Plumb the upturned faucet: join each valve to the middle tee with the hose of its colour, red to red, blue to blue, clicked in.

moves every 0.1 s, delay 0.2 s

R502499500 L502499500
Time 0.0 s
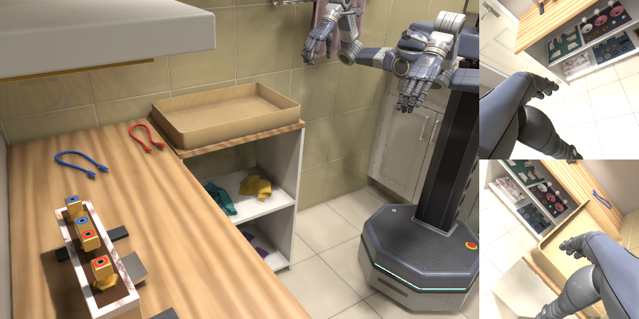C530 R577598611500600500429500430096t515488623i521606624m504606625r487607622l472604602e623606669 L626603510500600500571500571096t515512623i521394624m504394625r487393622l472396602e676603575

hold
Ri501500500r500489501l500498501
R501499500i502500500m501500500r500458494l502476507 L501500500
Rm502500500r502436467l506446496
Rm502500500r503448447l507438468
Ri501500500r502475456l504461454
Rl502488462
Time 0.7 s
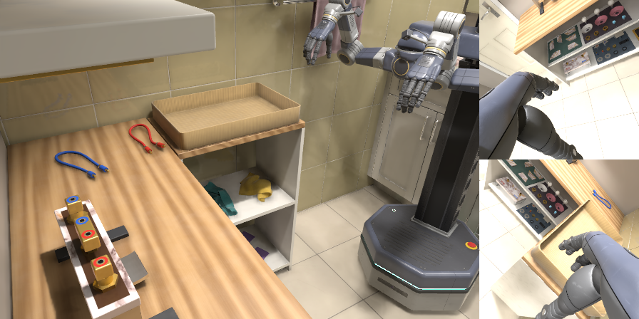C530 R577598611500600500429500430096t515488623i523605624m505606625r488564615l474578609e623606669 L626603510500600500571500571096t515512623i521394624m504394625r487393622l472396602e676603575

hold
Rr500501495l501500494
Rr500500498l500500498
Rr500500498 Li501500500r500511501l500502501
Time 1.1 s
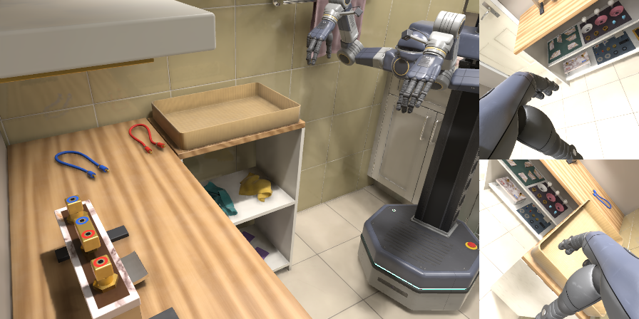C530 R577598611500600500429500430096t515488623i524605624m506606625r490539571l479539562e623606669 L626603510500600500571500571096t515512623i521394624m504394625r487393622l472396602e676603575

Rr500500498 Li502500500m501500500r500542494l502524507
Rr500500498 Lm502500500r502564467l506554496
Li502500500r503552448l507562468
Rr500501499 Lr502525453l504539454
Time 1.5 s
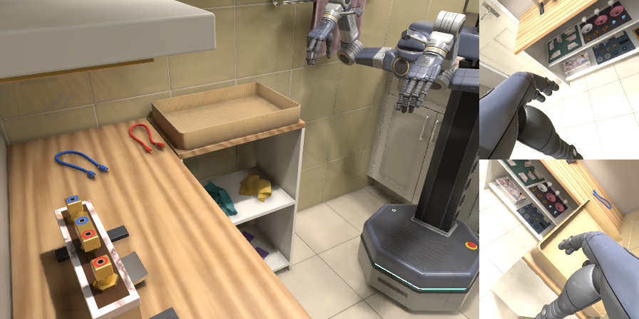C530 R577598611500600500429500430096t515488623i524605624m506606625r490539568l478539560e623606669 L626603510500600500571500571096t515512623i522395624m504394625r487408622l472402605e676603575

Lr501504475
Ll500499483
Lr500499497
R502498500 L502497500l501500497
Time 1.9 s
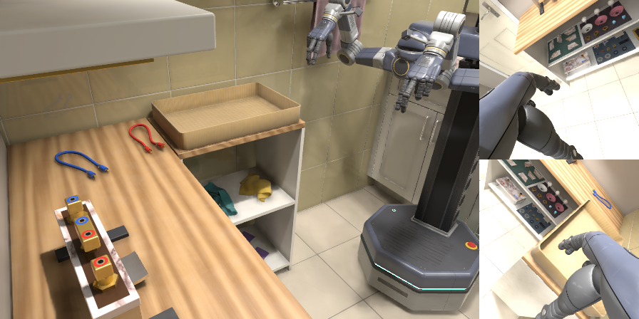C530 R577598611500600500429500430096t515488623i524605624m506606625r490540566l478539560e623606669 L626603510500600500571500571096t515512623i524395624m506394625r490460569l478461566e676603575

R502493500e500495500 L502493500e500494500
R502487500e500488500 L501487500e500488500
R502481500e499483499 L501482500e499483500
R501477500e499479499 L502477500e499479499
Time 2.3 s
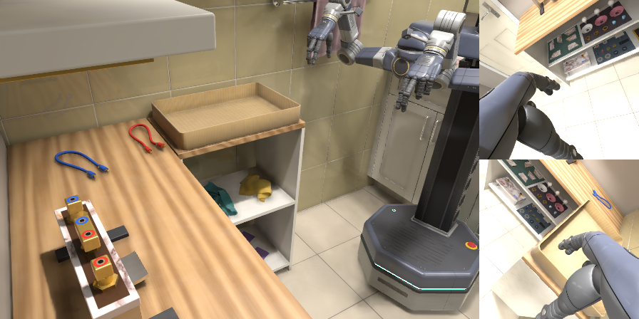C530 R577597611500600500429500430096t515488623i524605624m506606625r490540566l478539560e623605669 L626602510500600500571500571096t515512623i524395624m506394625r490460566l479461560e676601575

R501474500e499475500 L502474500e499475500
R502478500e500480500 L501478500e500480500
R502480500e500482500 L501481500e500482500
R501480500e500481500 L502481499e500481500
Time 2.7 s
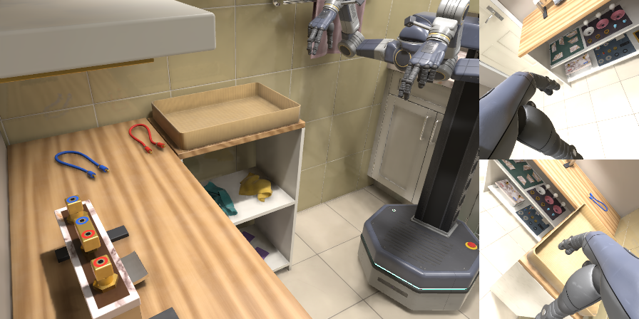C530 R577587611500600500429500430096t515488623i524605624m506606625r490540566l478539560e623596669 L626592510500600500571500571096t515512623i524395624m506394625r490460566l479461560e676592575

R501479500e500481500 L502480500e500480500
R502479500e500480500 L502479500e500480500
R502482500e500483500 L502482500e500483500
R502485500e500486500 L501485500e500485501
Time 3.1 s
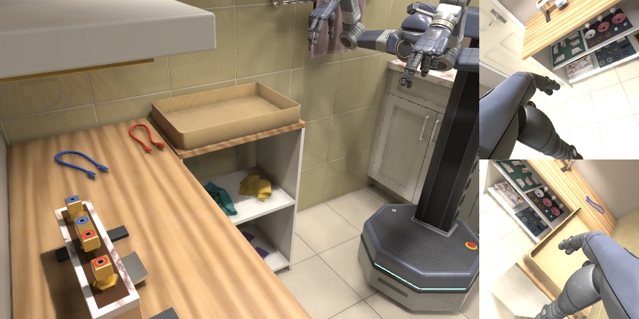C530 R577578611500600500429500430096t515488623i524605624m506606625r490540566l478539560e623587669 L626583510500600500571500571096t515512623i524395624m506394625r490460566l479461560e676584575

R502483500e500484500 L501483500e499483500
R502480500e500482500 L502480500e500482500
R502480500e500481500 L502480500e500481500
R502482500e500484500 L502483500e500483500
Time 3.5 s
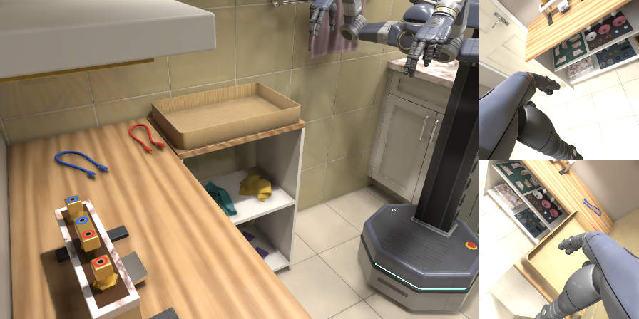C530 R577571611500600500429500430096t515488623i524605624m506606625r490540566l478539560e623579669 L625576510500600500571500571096t515512623i524395624m506394625r490460566l479461560e676576575

R501482500e500484500 L502483500e500483500
R501480500e500481500 L501480500e500481500
R502481500e500482500 L501480500e500481500
R502483500e500485500 L502483500e500484500
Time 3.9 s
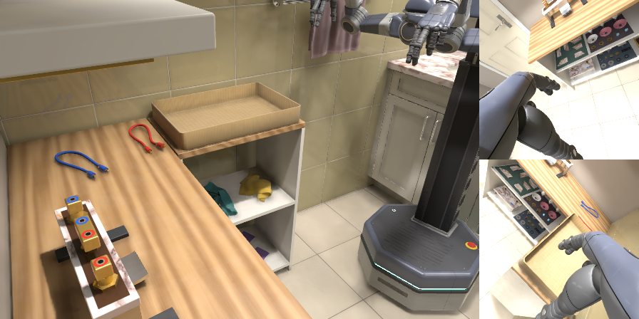C530 R577563611500600500429500430096t515488623i524605624m506606625r490540566l478539560e623571669 L626568510500600500571500571096t515512623i524395624m506394625r490460566l479461560e676568575

R502487500e502488501 L502488500e501487502
hold
hold
hold
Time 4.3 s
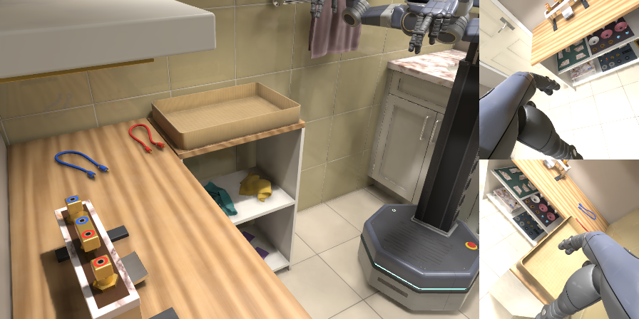C530 R577555611500600500429500430096t515488623i524605624m506606625r490540566l478539560e623564669 L626561510500600500571500571096t515512623i524395624m506394625r490460566l479461560e676560575

hold
hold
hold
L502498499
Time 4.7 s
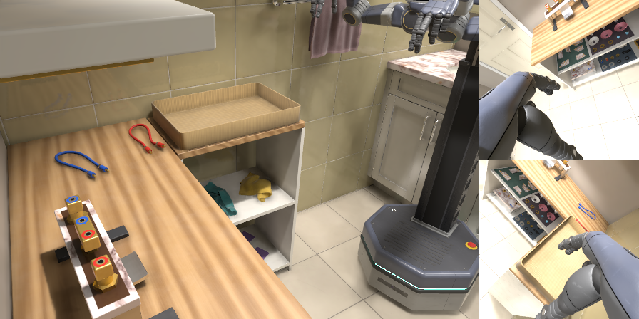C530 R577556611500600500429500430096t515488623i524605624m506606625r490540566l478539560e623564669 L625561510500600500571500571096t515512623i524395624m506394625r490460566l479461560e676560575

L502496497499499501500
L502493495498498502500
L502490492497498504500e496504494
L503486489496497505500e494507491
L504483486495496505500e491507486
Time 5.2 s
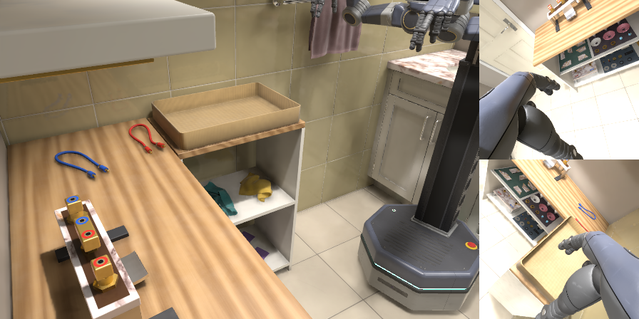C530 R577555611500600500429500430096t515488623i524605624m506606625r490540566l478539560e623564669 L625559509499600498570502572096t515512623i524395624m506394625r490460566l479461560e676560575

L504480485493495506500e491507485
L504477484492495507500e491508484
L505473484491495508500e490508481
L506472484489494508500e490509479
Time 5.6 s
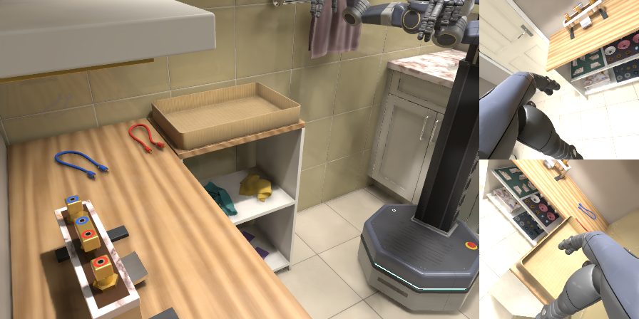C530 R577556611500600500429500430096t515488623i524605624m506606625r490540566l478539560e623564669 L626552503491599490565513575096t515512623i524395624m506394625r490460566l479461560e673563569

L507470485488494508500e490512476
L508470486487495508500e490513472
L507470489486495507500e491514471
L506471492484496506500e492513468
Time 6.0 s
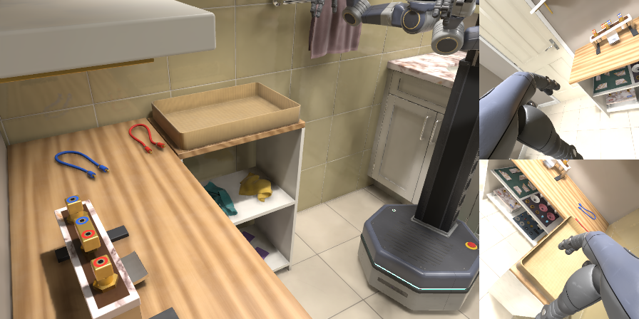C530 R577555611500600500429500430096t515488623i524605624m506606625r490540566l478539560e623564669 L627540495482595473556533576096t515512623i524395624m506394625r490460566l479461560e668567560

L505472496483497506500e493513464
L504475499483497505500e495513463
L502480502482497503500e498515465
L500485505481498502500e500513463
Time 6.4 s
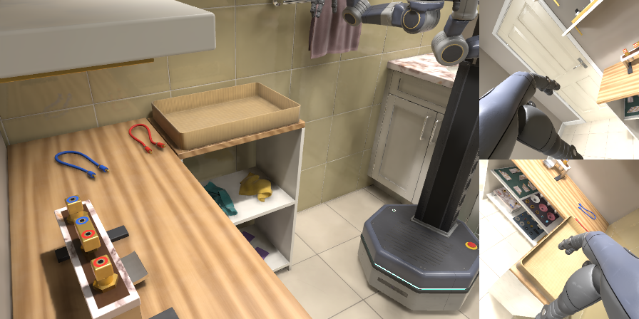C530 R577555611500600500429500430096t515488623i524605624m506606625r490540566l478539560e623564669 L629526491475583450547555569096t515512623i524395624m506394625r490460566l479461560e665573546

L497490508481499500500e502513460
L493497509482500497500e505513460
L490505509482501495500e508513460
L489513509483501494500e510513461
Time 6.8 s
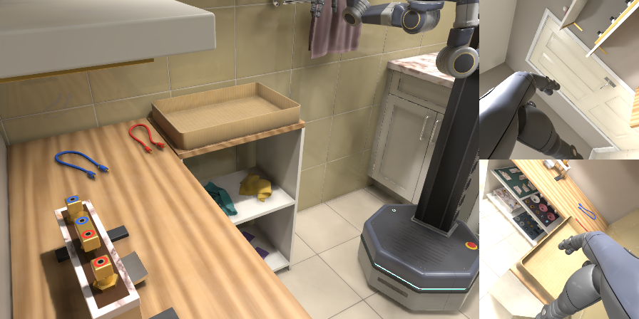C530 R577555611500600500429500430096t515488623i524605624m506606625r490540566l478539560e623564669 L628519492475565428543574552096t515512623i524395624m506394625r490460566l479461560e664579529

L487521509484501491500e512512462
L486528507485502489500e515511463
L486536505486502488500e517512466
L487543502487502486500e519511467
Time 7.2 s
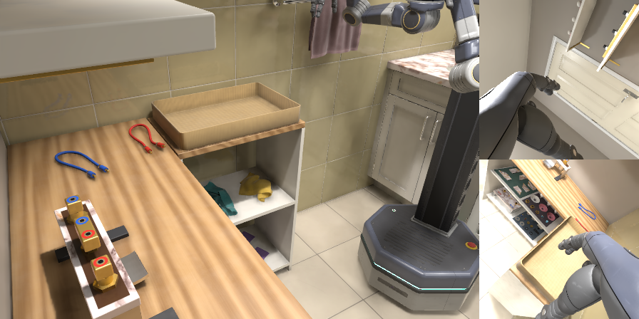C530 R577555611500600500429500430096t515488623i524605624m506606625r490540566l478539560e623564669 L622524496480546413552580530096t515512623i524395624m506394625r490460566l479461560e669584511

L488548499489502485500e520510469
L491553496491502484500e521509472
L495557494493502483500e522509474
L500559492494502483500e522508477
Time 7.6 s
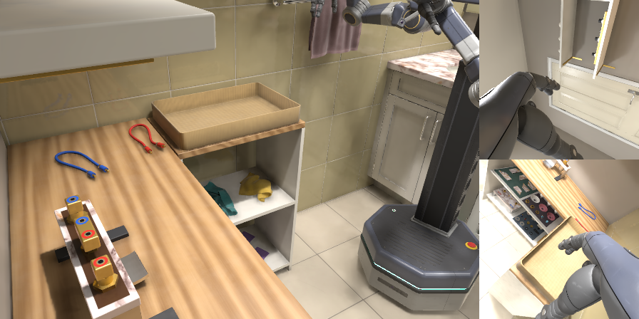C530 R577555611500600500429500430096t515488623i524605624m506606625r490540566l478539560e623564669 L616542496486531406569572513096t515512623i524395624m506394625r490460566l479461560e677589497

L504560490495501483500e522508479
L507560489497500483500e521507482
L510558489498500483500e520507485
L514555489499500484500e520507487
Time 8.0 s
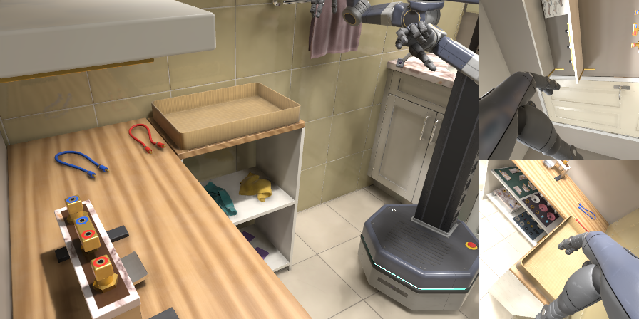C530 R577555611500600500429500430096t515488623i524605624m506606625r490540566l478539560e623564669 L615568493491524403585552505096t515512623i524395624m506394625r490460566l479461560e687593486

L517552490500500485500e519506488
L518549491501499486500e517505490
L519544491501499488500e515505492
L519538493501499489500e514505493
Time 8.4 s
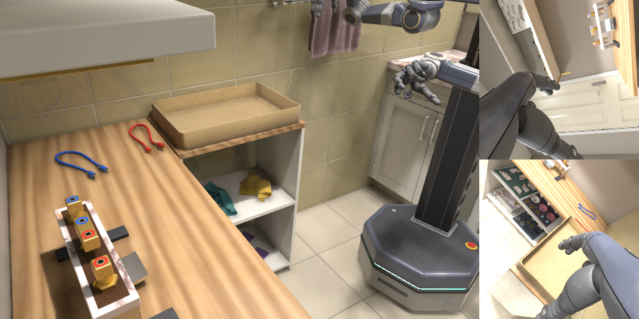C530 R577555611500600500429500430096t515488623i524605624m506606625r490540566l478539560e623564669 L621593488497523403595530504096t515512623i524395624m506394625r490460566l479461560e696596479

L518533494501499490500e512504495
L516528495501499492500e510503496
L514522496501499493500e508503497
L511516498501500494500e506502498
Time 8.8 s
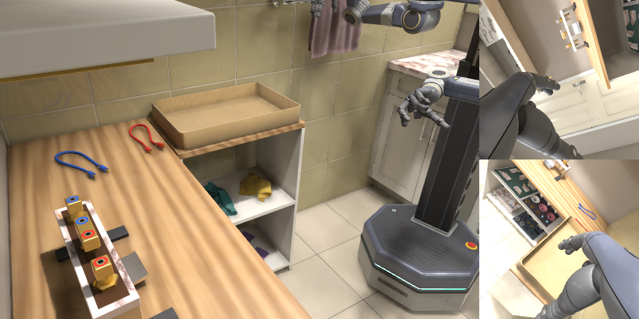C530 R577555611500600500429500430096t515488623i524605624m506606625r490540566l478539560e623564669 L629611485502524403599513505096t515512623i524395624m506394625r490460566l479461560e703598476

L508511499e504501499
L505506499500500499500
hold
L502499500
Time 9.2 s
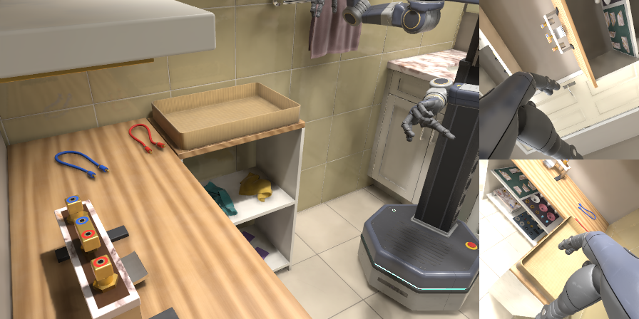C530 R577555611500600500429500430096t515488623i524605624m506606625r490540566l478539560e623564669 L633619483504524403600505506096t515512623i524395624m506394625r490460566l479461560e706599475

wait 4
L502499500
hold
hold
hold
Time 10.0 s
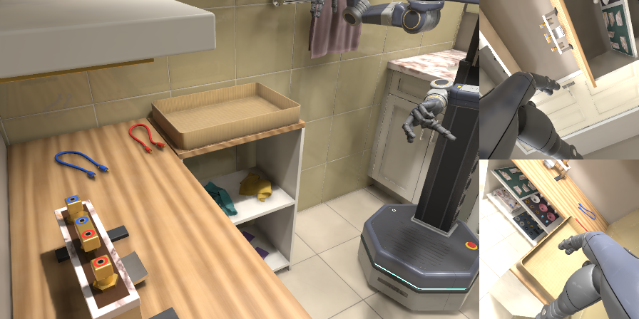C530 R577555611500600500429500430096t515488623i524605624m506606625r490540566l478539560e623564669 L634619483505524403600504506096t515512623i524395624m506394625r490460566l479461560e706599475

B501500499
B505500498
B511501496
B517501494
B523501492
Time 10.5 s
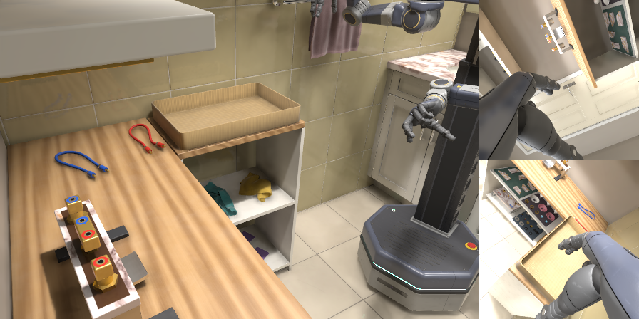C530 R577555611500600500429500430096t515488623i524605624m506606625r490540566l478539560e623564669 L633619483504524403600504505096t515512623i524395624m506394625r490460566l479461560e706599474

B528501490
L501500499 B532502487
B536502485
B541502484
